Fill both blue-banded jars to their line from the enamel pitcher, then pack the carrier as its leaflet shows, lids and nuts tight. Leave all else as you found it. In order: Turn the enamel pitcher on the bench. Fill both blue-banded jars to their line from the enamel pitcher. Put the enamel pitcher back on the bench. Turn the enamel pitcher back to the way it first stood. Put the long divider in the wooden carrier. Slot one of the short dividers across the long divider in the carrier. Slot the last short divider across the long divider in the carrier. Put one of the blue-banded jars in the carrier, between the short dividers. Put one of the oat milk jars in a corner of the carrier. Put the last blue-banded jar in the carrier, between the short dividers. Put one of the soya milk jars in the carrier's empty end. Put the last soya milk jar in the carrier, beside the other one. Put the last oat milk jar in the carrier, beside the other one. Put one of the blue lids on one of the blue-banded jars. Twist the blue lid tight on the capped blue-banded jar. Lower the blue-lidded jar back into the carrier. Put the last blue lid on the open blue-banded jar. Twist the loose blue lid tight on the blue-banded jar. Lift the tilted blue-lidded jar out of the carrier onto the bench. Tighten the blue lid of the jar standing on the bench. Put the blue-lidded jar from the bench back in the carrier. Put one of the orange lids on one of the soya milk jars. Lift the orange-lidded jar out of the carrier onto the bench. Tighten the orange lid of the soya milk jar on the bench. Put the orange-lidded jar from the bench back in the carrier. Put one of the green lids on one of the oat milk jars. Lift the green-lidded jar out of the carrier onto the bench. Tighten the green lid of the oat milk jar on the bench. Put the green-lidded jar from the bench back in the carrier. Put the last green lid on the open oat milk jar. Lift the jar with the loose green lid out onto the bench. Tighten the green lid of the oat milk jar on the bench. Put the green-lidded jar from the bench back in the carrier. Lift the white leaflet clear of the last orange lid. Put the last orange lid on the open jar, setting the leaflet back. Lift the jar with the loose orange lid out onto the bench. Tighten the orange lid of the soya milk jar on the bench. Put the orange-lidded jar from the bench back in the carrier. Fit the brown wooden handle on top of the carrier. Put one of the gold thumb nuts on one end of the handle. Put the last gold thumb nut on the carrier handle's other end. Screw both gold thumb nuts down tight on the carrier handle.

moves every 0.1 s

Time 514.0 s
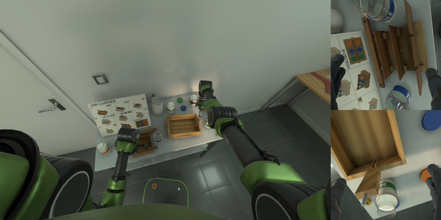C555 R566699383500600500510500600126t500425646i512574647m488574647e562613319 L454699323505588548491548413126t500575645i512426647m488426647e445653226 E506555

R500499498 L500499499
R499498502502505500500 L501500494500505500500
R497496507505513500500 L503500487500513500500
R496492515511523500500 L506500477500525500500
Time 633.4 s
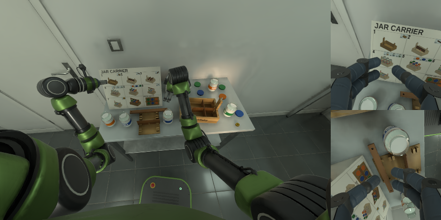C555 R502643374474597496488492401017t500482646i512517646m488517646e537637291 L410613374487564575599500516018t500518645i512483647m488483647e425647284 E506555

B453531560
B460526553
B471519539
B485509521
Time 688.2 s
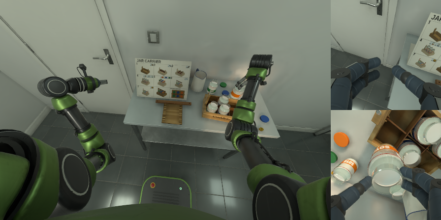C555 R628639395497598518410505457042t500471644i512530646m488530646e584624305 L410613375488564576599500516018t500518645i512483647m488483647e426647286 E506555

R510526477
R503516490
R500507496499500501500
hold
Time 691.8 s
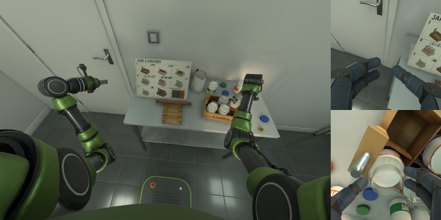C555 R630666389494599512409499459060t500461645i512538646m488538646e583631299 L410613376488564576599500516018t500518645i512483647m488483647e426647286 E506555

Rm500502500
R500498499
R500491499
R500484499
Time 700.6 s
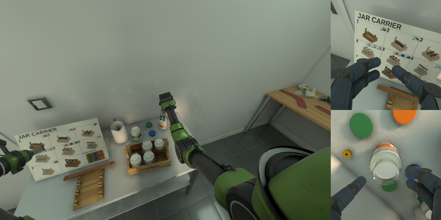C541 R497667428486599503483500401063t500460646i512539646m488540646e528628328 L358618319456564563582500557018t500518645i512483647m488483647e411651245 E480541

R501516499t500499500i500501500m500501500
Rm500501500
hold
Rt500505500i500495500m500495500
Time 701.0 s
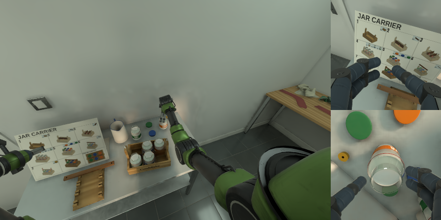C541 R497671428486599503483500401063t500459646i512540646m488540646e528629327 L358618319456564563582500557018t500518645i512483647m488483647e411651245 E480541

Rt500512500i500488500m500488500
Rt500512500i500488500m500488500
Rt500512500i500488500m500488500
Rt500506498i500497499m500496499
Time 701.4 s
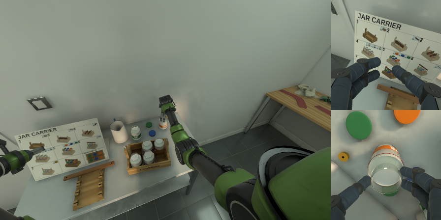C541 R497671428486599503483500401044t500469646i512530647m488530647e528629327 L358618319456564563582500557018t500518645i512483647m488483647e411651245 E480541

Rt500519493i500487496m500487496
Rt500531486i500477492m500477492
Rt500533485i500474491m500474491
R501498499t500533486i500472491m500472491
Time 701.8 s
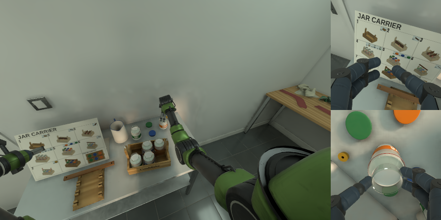C541 R497672428486599503483500401041t500472644i512530646m488530646e528629327 L358618318456564563582500557018t500518645i512483647m488483647e411651245 E480541

hold
hold
hold
R501489499
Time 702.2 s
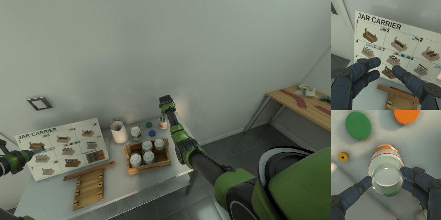C541 R497672428486599502483500401041t500472644i512530646m488530646e528629327 L358618318456564563582500557018t500518645i512483647m488483647e411651245 E480541

R500479496
R495470485501498501500
R488465470502496502500
R482463455503494503500
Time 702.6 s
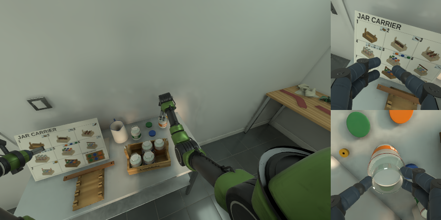C541 R495664423485599503485501401041t500472644i512530646m488530646e527631324 L358618318456564563582500557018t500518645i512483647m488483647e411651244 E480541

R478461446503493504500
R477460442504491504500
R477459441504491503500
R479458441504491504500
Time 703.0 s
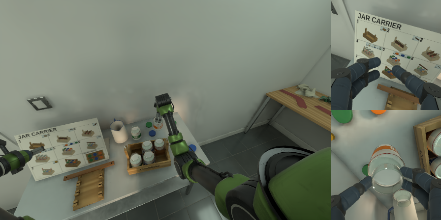C541 R487651405481598507494506400041t500472644i512530646m488530646e526640314 L358618318456564563582500557018t500518645i512483647m488483647e411651245 E480541

R482458440504493504500
R489461437503493504500
R496464435501492502500
R506471432498491500500
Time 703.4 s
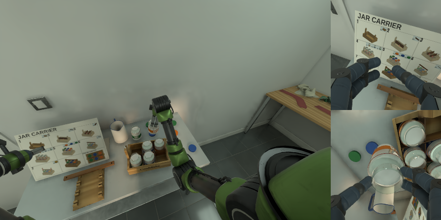C541 R482638385476597510502510401041t500472644i512530646m488530646e525645306 L358618319456564563582500557018t500518645i512483647m488483647e411651245 E480541

R513480432495490498500
R521498434494491496500
R525513439494494494500
R527530448495499493500
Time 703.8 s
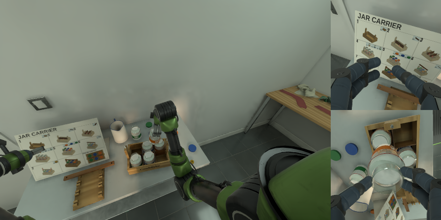C541 R488635362479598503513505401041t500472644i512530646m488530646e528650298 L358618319456564563582500557018t500518645i512483647m488483647e411651245 E480541

R526539458496503493500
R520540472497504495500
R512533484498503497500
R506520494t500531487i500471490m500471490
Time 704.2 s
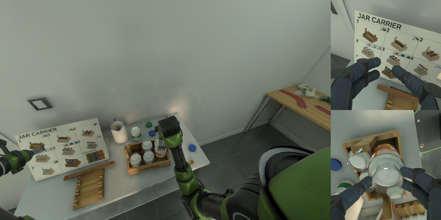C541 R495649351485599500509501400041t500472644i512530646m488530646e535657284 L358618319456564563582500557018t500518645i512483647m488483647e411651245 E480541

R502509498499500499500
hold
R501498499
hold
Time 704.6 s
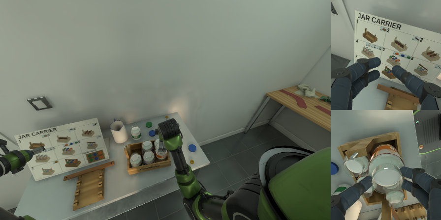C541 R495651351486599499509500400041t500472644i512530646m488530646e536657282 L358618319456564563582500557018t500518645i512483647m488483647e411651245 E480541

hold
hold
hold
R502499500
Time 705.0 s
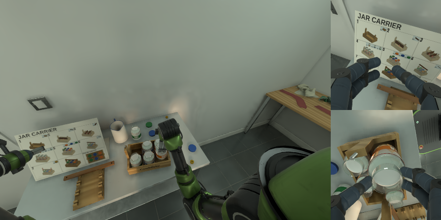C541 R495651351486599499509500400041t500472644i512530646m488530646e536657282 L358618319456564563582500557018t500518645i512483647m488483647e411651245 E480541

hold
hold
R501498499
hold
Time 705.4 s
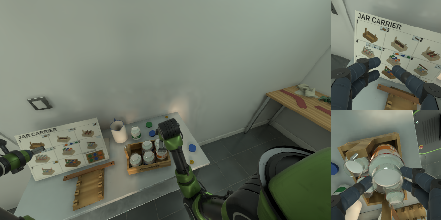C541 R495651351486599499509500400041t500472644i512530646m488530646e536657282 L358618319456564563582500557018t500518645i512483647m488483647e411651245 E480541

hold
R500503500499500500500
R499509501498501499500
R499513501
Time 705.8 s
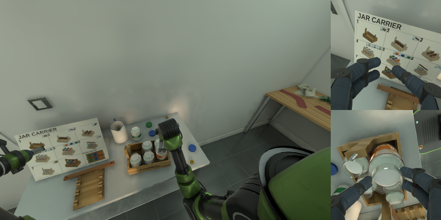C541 R495653351487599498509499400041t500472644i512530646m488530646e536657282 L358618319456564563582500557018t500518645i512483647m488483647e411651245 E480541

R500513500
R501509499
hold
hold
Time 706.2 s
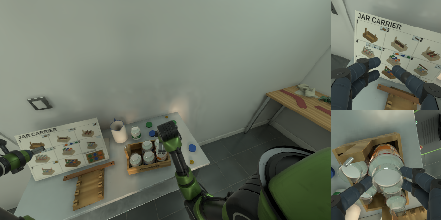C541 R495657351487599497509498400041t500472644i512530646m488530646e537658280 L358618319456564563582500557018t500518645i512483647m488483647e411651245 E480541

hold
R501508500
R501519500
R501528499
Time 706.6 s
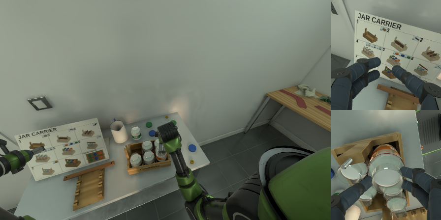C541 R495660352487599497509498400041t500472644i512530646m488530646e538658278 L358618319456564563582500557018t500518645i512483647m488483647e411651245 E480541

R501528499
R501523499
R501518499t500524492i500478493m500478493
R501510499t500508498i500492498m500492498
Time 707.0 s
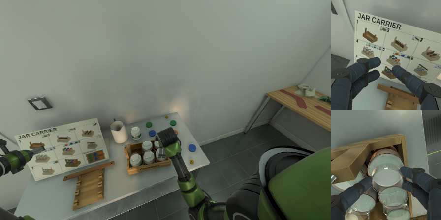C541 R495669352487599497509498400041t500472644i512530646m488530646e541659273 L358618319456564563582500557018t500518645i512483647m488483647e411651245 E480541

Rt500499500i500501500m500501500
Rt500498500i500502500m500502500
Rt500498500i500503500m500503500
Rt500497500i500504500m500504500
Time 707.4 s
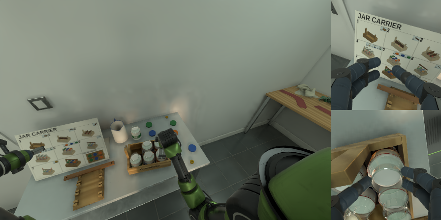C541 R495670352487599497509498400047t500469644i512533646m488533646e542660273 L358618319456564563582500557018t500518645i512483647m488483647e411651245 E480541

Rt500490500i500508500m500508500
Rt500491501
hold
Ri500502500m500502500
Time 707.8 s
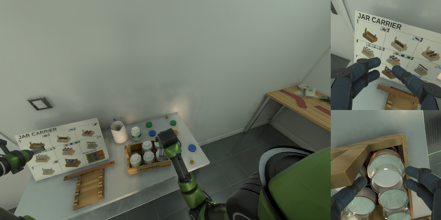C541 R495670352487599497509498400063t500460645i512540646m488540646e542660273 L358618319456564563582500557018t500518645i512483647m488483647e411651245 E480541

R501498499
R501492500
R501484500
R501479500
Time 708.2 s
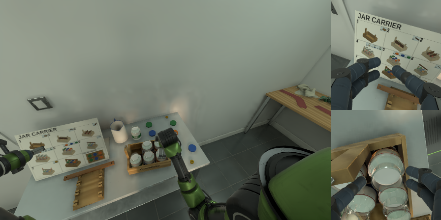C541 R495668352487599497509498400064t500459645i512540646m488540646e541659274 L358618319456564563582500557018t500518645i512483647m488483647e411651245 E480541

R501479499
R501485499
hold
hold
